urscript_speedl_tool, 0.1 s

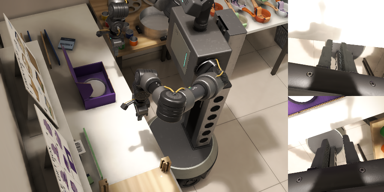R -69 1486 1455, 0 100 1, -29 -1 96, 28. L 65 1487 1026, 0 100 0, -29 0 96, 16. Base. Camera 1675, 5 79 61, 100 -6 0

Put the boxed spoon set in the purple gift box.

speedl(in_tool([0.000, 0.000, 0.000, 0.00, 0.00, 0.00]), a=5) # right
rq_move(190) # right
speedl(in_tool([0.000, 0.000, 0.000, 0.00, 0.00, 0.00]), a=5) # left
rq_move(218) # left
set_base([0.027, 0.001, 0.54])
